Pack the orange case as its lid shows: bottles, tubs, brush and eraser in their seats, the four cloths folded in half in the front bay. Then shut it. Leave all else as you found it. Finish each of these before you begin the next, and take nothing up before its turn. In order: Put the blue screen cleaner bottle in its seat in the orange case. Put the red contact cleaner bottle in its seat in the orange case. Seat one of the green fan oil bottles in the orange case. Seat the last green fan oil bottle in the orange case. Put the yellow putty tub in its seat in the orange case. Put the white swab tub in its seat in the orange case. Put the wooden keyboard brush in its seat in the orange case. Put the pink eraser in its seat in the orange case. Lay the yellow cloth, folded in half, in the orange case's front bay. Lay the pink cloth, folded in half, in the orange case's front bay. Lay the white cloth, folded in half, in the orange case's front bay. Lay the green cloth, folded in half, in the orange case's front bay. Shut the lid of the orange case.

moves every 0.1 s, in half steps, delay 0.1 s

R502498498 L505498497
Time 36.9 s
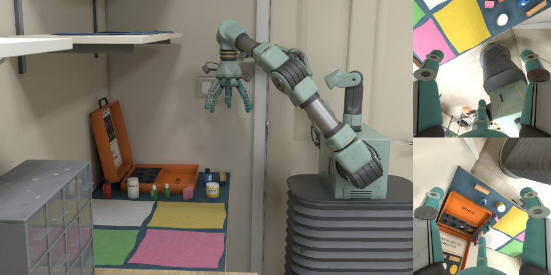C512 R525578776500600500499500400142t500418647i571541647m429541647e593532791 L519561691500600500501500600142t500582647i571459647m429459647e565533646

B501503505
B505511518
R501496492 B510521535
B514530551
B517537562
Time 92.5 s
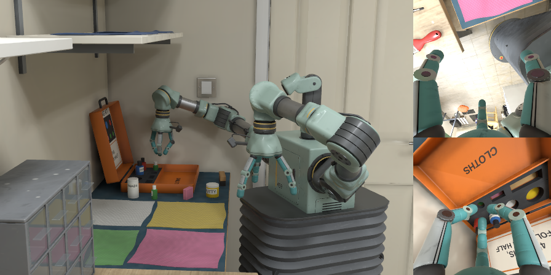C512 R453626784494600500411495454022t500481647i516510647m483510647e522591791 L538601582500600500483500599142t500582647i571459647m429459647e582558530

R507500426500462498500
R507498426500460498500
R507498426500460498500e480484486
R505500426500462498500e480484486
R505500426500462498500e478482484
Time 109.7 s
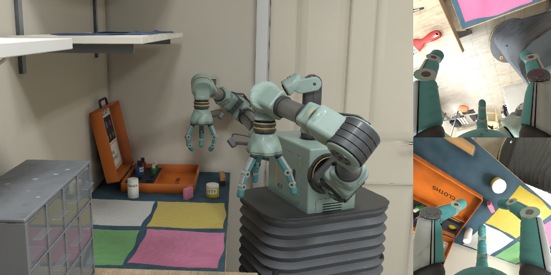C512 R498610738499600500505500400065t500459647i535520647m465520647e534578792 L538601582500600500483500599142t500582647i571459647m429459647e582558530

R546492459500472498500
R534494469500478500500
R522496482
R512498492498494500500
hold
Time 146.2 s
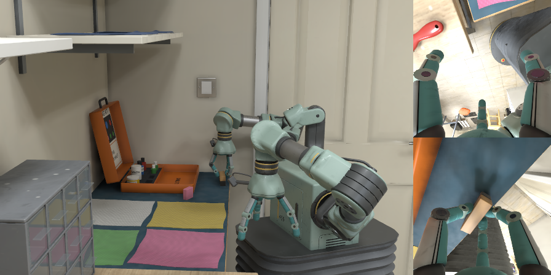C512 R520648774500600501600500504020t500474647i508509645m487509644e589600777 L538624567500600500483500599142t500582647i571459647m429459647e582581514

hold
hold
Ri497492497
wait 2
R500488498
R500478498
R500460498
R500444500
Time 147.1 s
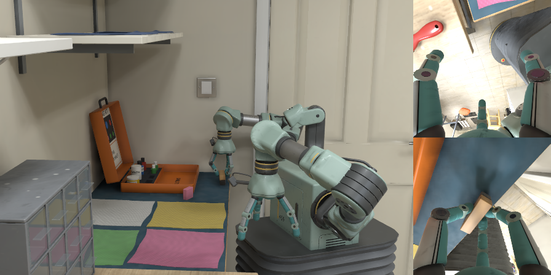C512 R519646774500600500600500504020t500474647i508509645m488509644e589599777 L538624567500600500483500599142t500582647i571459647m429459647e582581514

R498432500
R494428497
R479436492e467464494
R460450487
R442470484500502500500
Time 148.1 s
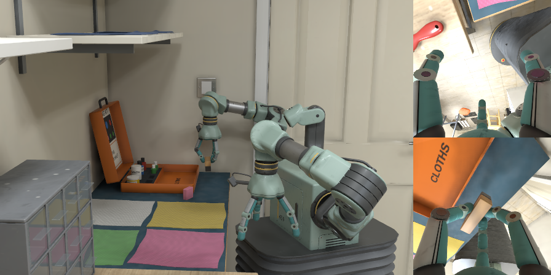C512 R503631770500600501600500503020t500474647i508509645m488509644e573589777 L538624567500600499483500599142t500582647i571459647m429459647e582581514

R427496479
R427498479501504504500e422508502
R429498477e423510500
R429498477
R429496477500502502500
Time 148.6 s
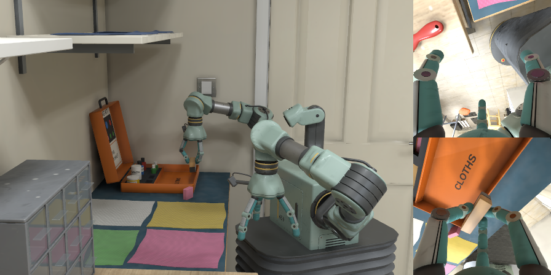C512 R487631766499600501600501501020t500473647i509509645m488509644e557589777 L538624567500600499483500599142t500582647i571459647m429459647e582581514

R427496477500504502500
R427496477t500510496m501496499
R427496479499504504500
R429496479
R429496479499504504500
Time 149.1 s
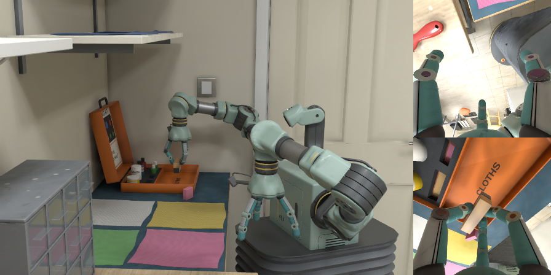C512 R472630761498600501600502499020t500473647i509509645m488509644e542588774 L538624567500600499483500599142t500582647i571459647m429459647e582581514

R429498479
R428500481
R426502483
R426504485
R427508487
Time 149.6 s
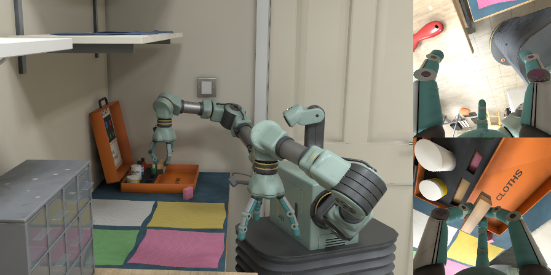C512 R456631758497600501600503497020t500473647i509509645m488509644e528585768 L538624567500600499483501599142t500582647i571459647m429459647e582581514

R431514488e434502462
R449528491e449516477
R468540494
R488542498
R498534500
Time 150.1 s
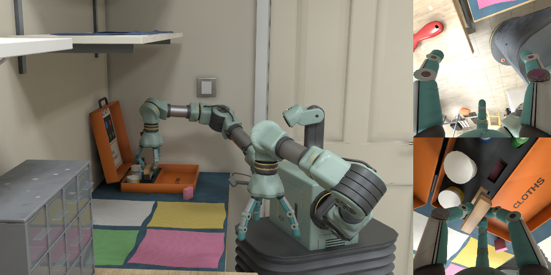C512 R444638756497600501600503497020t500473647i509509645m488509644e516587762 L538624567500600500483500599142t500582647i571459647m429459647e582581514

R502518498
hold
R502500498
hold
hold
Ri498491497m500496499
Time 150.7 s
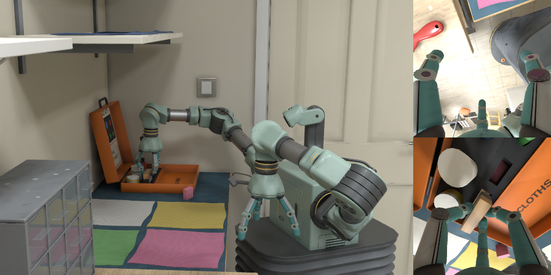C512 R444640756497600501600503497020t500473647i509509645m488509644e516588763 L538624567500600500483500599142t500582647i571459647m429459647e582581514

hold
R504498499
R504500501502502502500
R504504501502504502500
R504506501
R504508501
R502510498
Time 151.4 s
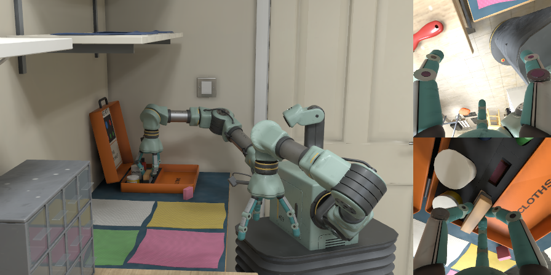C512 R444642756496600502600504495020t500473647i509508645m487509644e517589764 L538624567500600500483500599142t500582647i571459647m429459647e582581514

R502510498
R502510498
R502512500t500511496i499491498
R504514501
R504514501t500510497i496494497m503497498
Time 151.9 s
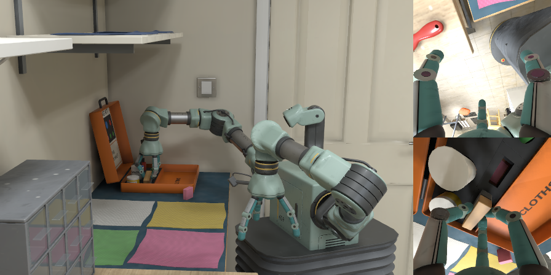C512 R444644756496600502600505495020t500473647i508508644m487509644e517591764 L538624566500600500483500599142t500582647i571459647m429459647e582581514

R502496500
R502494500
hold
hold
hold
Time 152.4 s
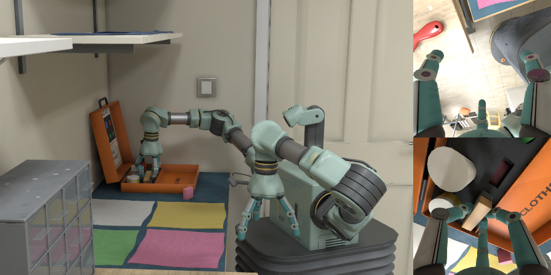C512 R444644756496600502600504495019t500474647i507509644m488509643e517591764 L538624567500600500483500599142t500582647i571459647m429459647e582581514

hold
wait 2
R504496499i498492497m501496499
R505496497
R503494494
R503494492
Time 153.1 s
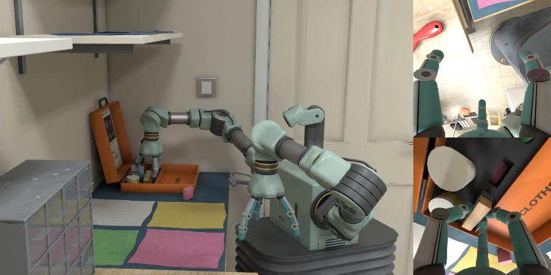C512 R444644756496600502600504495019t500473647i507509644m488509643e517590764 L538624567500600500483500599142t500582647i571459647m429459647e582581514

R503496492
R503496492
R503498494
R503500494t500510496i499492498
R503500496
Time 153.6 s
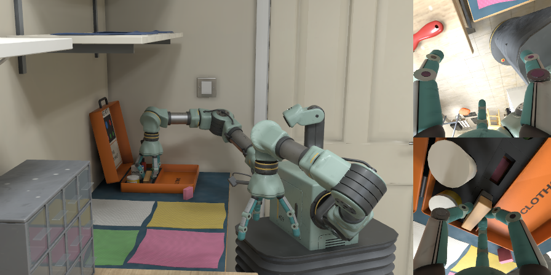C512 R444644755496600502600504495019t500473647i507509644m488509643e517590764 L538624567500600500483500599142t500582647i571459647m429459647e582581514

R502500498
hold
hold
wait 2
R502498498
hold
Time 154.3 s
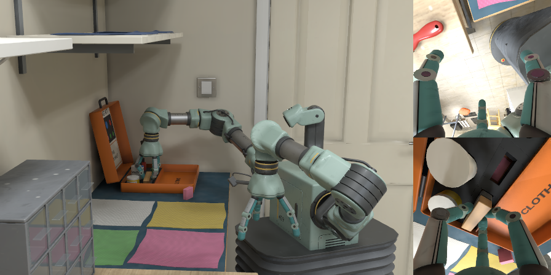C512 R444645755496600502600504495019t500473647i507508644m488509643e517591764 L538624567500600500483500599142t500582647i571459647m429459647e582581514

R502500500
R504502501
R504502501
R504502501
R502502500i499491498m500496500
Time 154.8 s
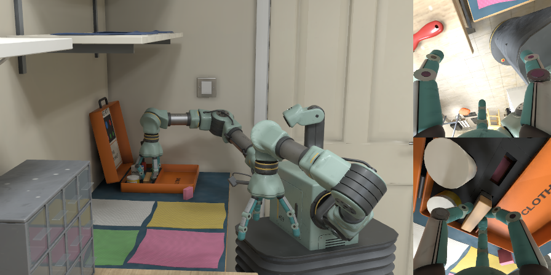C512 R444645755496600501600504495019t500473647i507509644m488509643e517591765 L538624567500600500483500599142t500582647i571459647m429459647e582581514

R502502502
R504502503
R504502503
R504502503i496494497m502497499
R502502500
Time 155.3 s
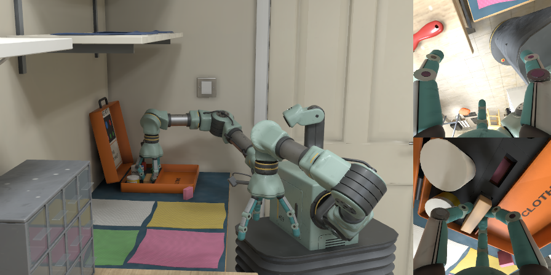C512 R444646756496600501600504495019t500473647i508508645m488508644e517592765 L538624567500600500483500599142t500582647i571459647m429459647e582581514

hold
R502500500
hold
hold
hold
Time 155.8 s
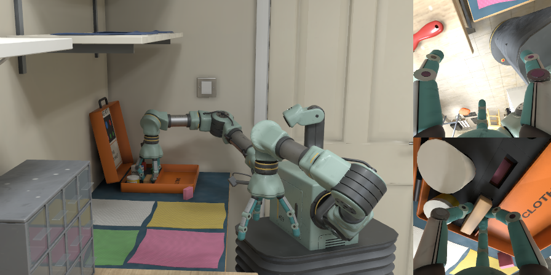C512 R444647756496600501600504495019t500473647i507509645m489509644e517592765 L538624567500600500483500599142t500582647i571459647m429459647e582581514

R504496499t500506498i498495498m501497499
R504494499t500501500i499499500m500499500
R504492499t500499500i501501500m499501500
Rt500498500i502501500m498501500
R502492498t500497499i504502500m496502500
Rt500495500i508503501m493503501
Rt500496500i513505501m491504502
Rt500499500i513504501m491503502
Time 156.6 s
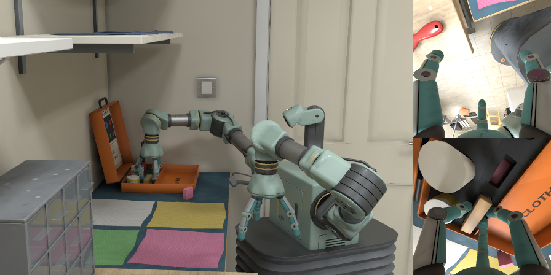C512 R444646756496600502600504495027t500469647i511511645m486511644e517592765 L538624567500600500483500599142t500582647i571459647m429459647e582581514

Rt500504500i510502501m493502502
hold
Ri504500501m497501501
Ri502500501m497502501
R504492499m497502501
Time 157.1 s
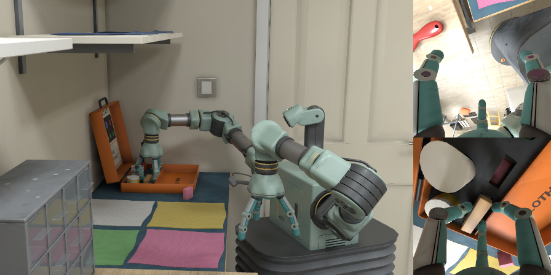C512 R444646756496600502600504495040t500471647i524514646m477513646e517592765 L538624567500600500483500599142t500582647i571459647m429459647e582581514

R504484499m496502501
R504466499
R504448499m498501501
R509436494500502500500m501500500
R521434483500506500500
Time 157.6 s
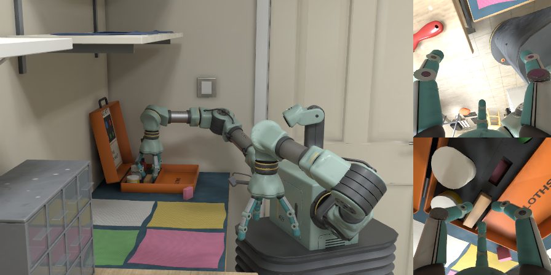C512 R445641756496600501600504495043t500471647i525514647m473515647e517589764 L538624567500600499483500599142t500582647i571459647m429459647e582581514

R536444472500510500500
R550460460498518498500
R559474452498522498500e530496515
R564484446499526496500e529504519
R567486445498526498500
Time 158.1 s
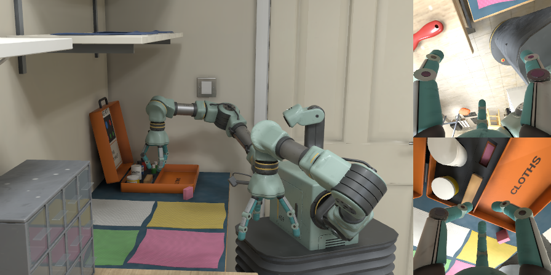C512 R452632749497600501599504485042t500471647i525514647m474515647e522584764 L538624567500600500483500599142t500582647i571459647m429459647e582581514

R567486443499526496500
R567488443498526498500
R567488443499526496500
R569490443496526497500
R567494445496526497500
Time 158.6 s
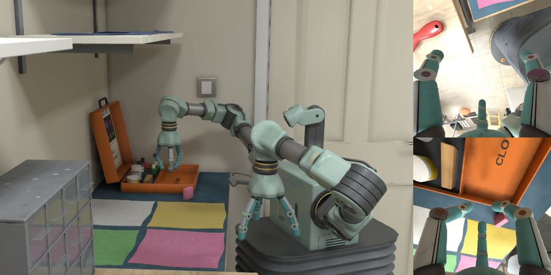C512 R466630737499600501594502467042t500471647i525514647m474515647e528585768 L538624567500600500483500599142t500582647i571459647m429459647e582581514

R566504447498524498500
R564516448498520498500
R564526450498518498500e499534516
R559530454498516498500e495538515
R552528460500514500500
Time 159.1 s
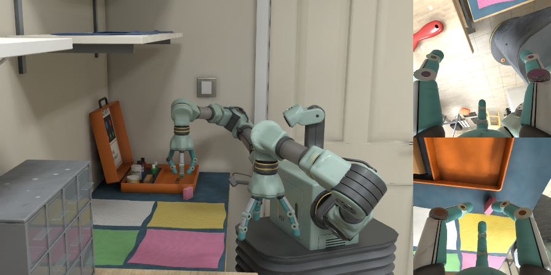C512 R479633727500600500588500453042t500471647i525514647m475515647e531589771 L538624566500600500483500599142t500582647i571459647m429459647e582581514

R540522471500510500500
R526512480
R514506488
hold
hold
